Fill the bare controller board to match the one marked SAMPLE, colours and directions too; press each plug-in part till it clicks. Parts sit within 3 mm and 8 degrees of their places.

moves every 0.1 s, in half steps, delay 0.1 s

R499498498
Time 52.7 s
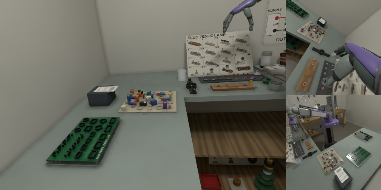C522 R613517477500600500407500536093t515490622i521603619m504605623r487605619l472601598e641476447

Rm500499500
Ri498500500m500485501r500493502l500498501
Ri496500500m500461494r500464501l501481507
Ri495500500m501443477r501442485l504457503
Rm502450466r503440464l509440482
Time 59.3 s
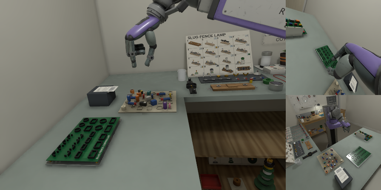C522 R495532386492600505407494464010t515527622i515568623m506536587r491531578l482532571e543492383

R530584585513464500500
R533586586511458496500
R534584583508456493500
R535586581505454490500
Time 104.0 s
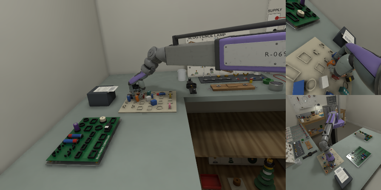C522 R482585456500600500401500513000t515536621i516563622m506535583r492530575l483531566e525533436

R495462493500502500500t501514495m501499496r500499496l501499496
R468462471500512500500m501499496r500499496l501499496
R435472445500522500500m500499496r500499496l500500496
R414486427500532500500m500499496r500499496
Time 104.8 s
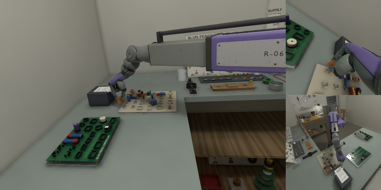C522 R456578434501600499413501549000t515535622i516563622m507532573r492528566l483531557e498526405

R399498415501548502500
R408500422501540502500
R420500431501532502500
R445502452500522500500
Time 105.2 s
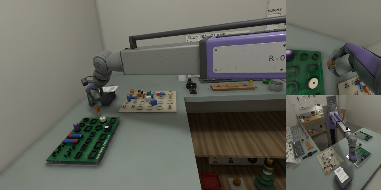C522 R435578416500600500433500574000t515535622i516563622m507532571r492528565l483531557e476527386

R466504470500512500500
R486504486
hold
hold
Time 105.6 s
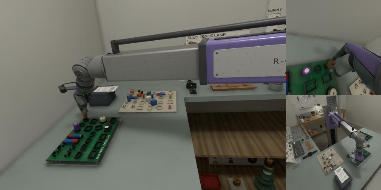C522 R428579411500600500439500580000t515535622i516563622m507532571r492528565l483531557e471527381

hold
hold
hold
R503496503
hold
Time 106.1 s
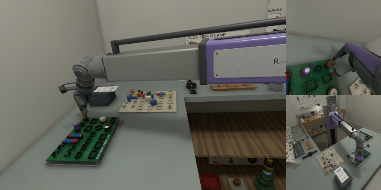C522 R428579411500600500439500579000t515535622i516563622m507532571r492528565l483531557e471527381

hold
hold
R505500496505500502500
R506502494511500507500
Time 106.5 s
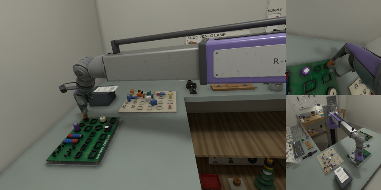C522 R428579411500600501439499579000t515535622i516563622m507532571r492528565l483531557e472528381

R504502494
R503502497
R503508501
R503512501
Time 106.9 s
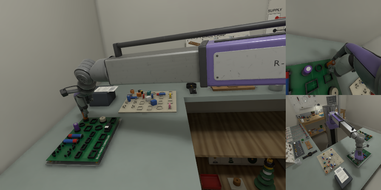C522 R428581410497600504439495579000t515535622i516563622m507532571r492528565l483531557e473530379

R503508501
hold
hold
R503508501t503521491i503478493r500501498l501500501
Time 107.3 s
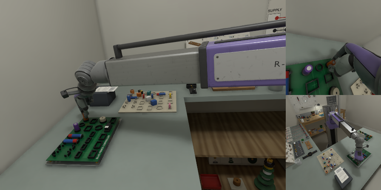C522 R428581410497600505439495579000t515536621i516563622m507532571r492528565l483531557e473531379

R502514499t504524489i504475491m500500499
R502518499i505474491
R503520501
Ri501473490
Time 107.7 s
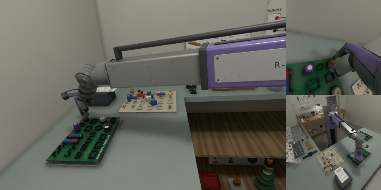C522 R428583410497600505439494579000t513537621i515563622m507532570r492529564l483531557e473532378

R503514501
hold
hold
R499502503t503516493i500477492l501500500
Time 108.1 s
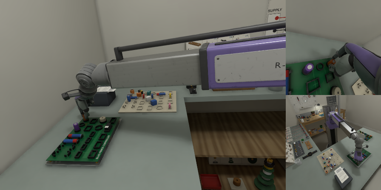C522 R429583410497600505439494579000t515538620i520564623m507532570r492529564l483531557e473533379

R498494505t501506498i499493498r500500499l501500500
R498494505t500500499i500501500r500500501l500500501
Rt500501499r499500500l500500501
R501494502i501502500r500500499
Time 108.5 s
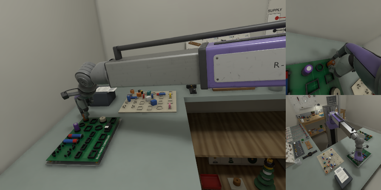C522 R428583411497600504439495579000t514534621i519564623m507532570r492529565l483531557e473532379

R501492502t501502499r500500499
R503478503i500501500
R507460508t501500500i500502501
R527446533500502500500t501492500i499507501m500501506r500500503l500500502
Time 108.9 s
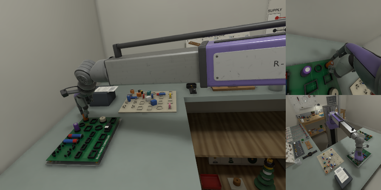C522 R428578411497600505439495579000t515534621i519566623m507532570r492529565l483531557e473528380

R551446560t500485501i498511501m500502510l500500508
R570456583498502501500t500487501i497509500m499502511r499501509l500499508
R579472595497504499500m499503509l500500505
R582484604i498500499m499502506l500500502
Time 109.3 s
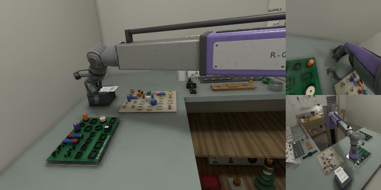C522 R442569428498600503441496581020t515520622i517577623m506534582r492529573l483531564e485520394

R582494604499504498500m500502504r500501503l500501502
R584498604497506499500r500501503l500501502
R583498600497506499500i499501500r500501503l500501506
R583498602499506498500m500500501l500501505
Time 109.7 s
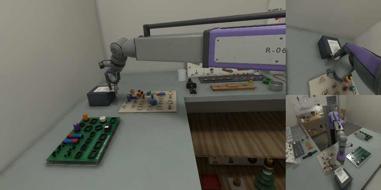C522 R459569450499600502444498583021t515519622i516575623m506536586r492531577l482532567e499519413

R584500604499506498500
R583506602499504498500
R582516598499504498500
R572528587499504498500
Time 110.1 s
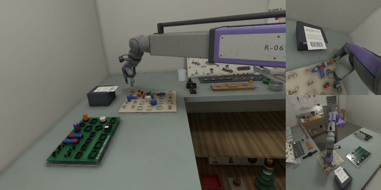C522 R477571472500600500446500584022t515519622i515577623m506536587r492531578l482532570e513520432

R557538571
R536538542500502500500
R519534519
R506520504
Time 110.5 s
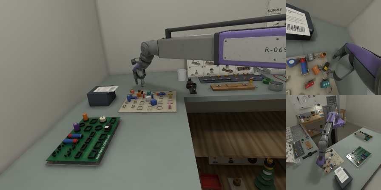C522 R486579483500600499448501585022t515519622i515577623m506536587r492531578l482532570e519527442

hold
hold
R502496499
hold
hold
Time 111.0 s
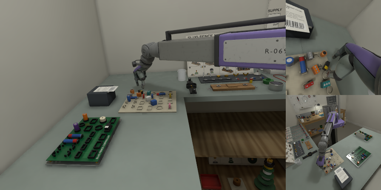C522 R486580483500600500448500585022t515519622i515577623m506536587r492531578l482532570e519528442

R501498497
R501498496
hold
hold
hold
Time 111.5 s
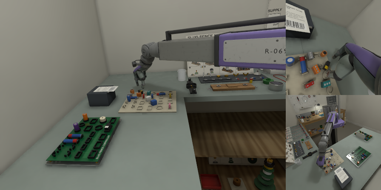C522 R486580483500600500448500585022t515519622i515576623m506536587r492531578l482532570e519528441

R500510500
R498522501
R499528498500498500500
R501526497t500502500i500499500
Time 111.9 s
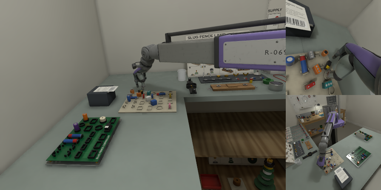C522 R485584483500600500447500585022t515519622i515577623m506536587r492531578l482532570e519532442

R502516499t500505500i500495500
R502508499
R502504499t500504500i500495500
R502502499t500504500i500495500
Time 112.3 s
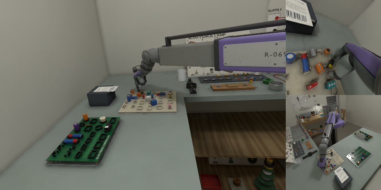C522 R485587483500600500447500585015t515524622i515572623m506536587r492531578l482532570e519534442

Ri500495500
Rt500503499
Rt500509497i501489498m500499497r500499497l501500498
Rt501516495i502483497m500498496r500499496l501499496
Rm500498496r500499496
R499494498t502517495i503483496m500498496r500499496l501499496
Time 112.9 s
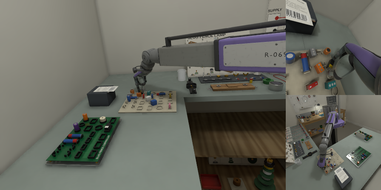C522 R485587483500600500447500585012t515525621i515569623m506535584r492530576l483531567e519534442

R499478496m500498496r500499496l501500496
R499460490500502500500m500499496r500499496l501500496
R490448459500508500500m500499496r500499496l501500496
R475446424500516500500m500499496r500499496l501500496
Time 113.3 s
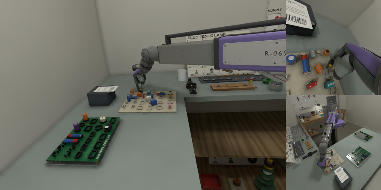C522 R485582481500600500448500586011t515525622i516569623m506533579r492529571l483531562e517528438

R466464393500524500500m500499496r500499496
R461484378500530500500m500499496r500499496l500500497
R457496373500532500500m500499496r500500496
R456498371500536500500
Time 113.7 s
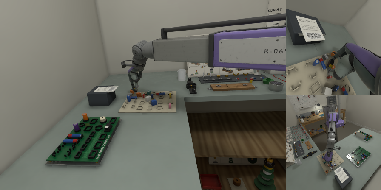C522 R477575458500600500465500594010t515525622i516569623m507532574r492528567l484531558e507524413

R459500373499538498500m500500497
R458500371499538498500r500501498
R457502373499536498500
R457506373497534499500
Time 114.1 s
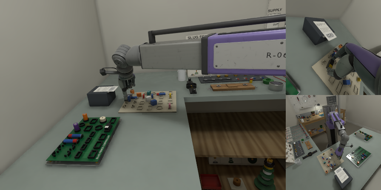C522 R468575430500600501492499600010t515525622i516569623m507532571r492528565l483531557e493524387

R460510383498528501500
R467514401500520500500
R478520433499514498500
R487522462497508499500
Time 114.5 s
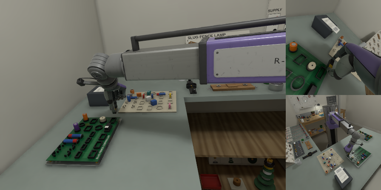C522 R459578407500600501511499599010t515525622i516569623m507532571r492529565l483531557e483527369

R496514484
R501504496
hold
hold
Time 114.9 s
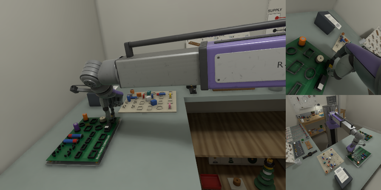C522 R458581404500600500514500599010t515525622i516569623m507532571r492529565l483531557e482529367

hold
hold
R503498501
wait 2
R501502504496502499500
R502506506493504498500
R504512505
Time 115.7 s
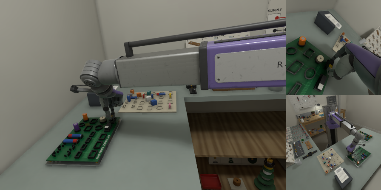C522 R458581404501600498514502599010t515525622i516569623m507532571r492529565l483531557e481529369

R503514503
R503508501
hold
hold
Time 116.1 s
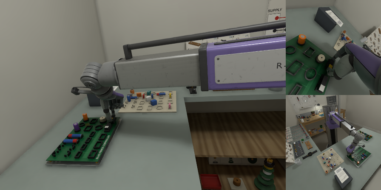C522 R458584405501600497515503599010t515525622i516568623m507532571r492529565l483531557e481531370

R503504501t504522493i502481496m500501499r499500498
R503510501t505531488i504471491m500501500
R501516502t504532487i504470490
R500522500t504532487
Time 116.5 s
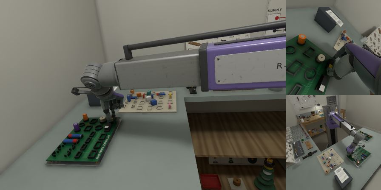C522 R458584405501600497515503599010t516525622i516568623m507533570r492529564l483531556e481531370

Rt502531488i502469489m500500499
hold
hold
hold
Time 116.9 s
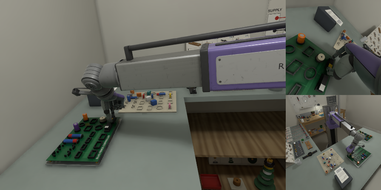C522 R459585404501600497516503599010t516525621i520568623m507533570r492529564l483531556e481532369

R499508503t502524492i500475492r500500499
R500498500t500508498i499492498
R500496500t501500500i501500500r499500500
Rt500499500i501500500r499500500
